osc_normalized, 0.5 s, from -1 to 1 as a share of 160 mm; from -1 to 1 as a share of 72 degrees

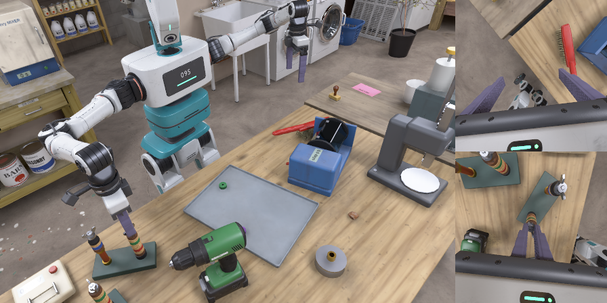R 480 -515 156, 1 1 -100, -98 20 -1, 14. L 388 398 230, 0 0 -100, 83 -56 0, 128. Base. Camera 1075 -649 832, -58 51 -64, 71 70 -9

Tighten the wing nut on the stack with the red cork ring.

[0.005, 0.001, 0.000, 0.000, 0.000, 0.004, 0.13, 0.000, 0.000, 0.000, 0.000, 0.000, 0.000, -1.00, 0.000, 0.000, 0.000]
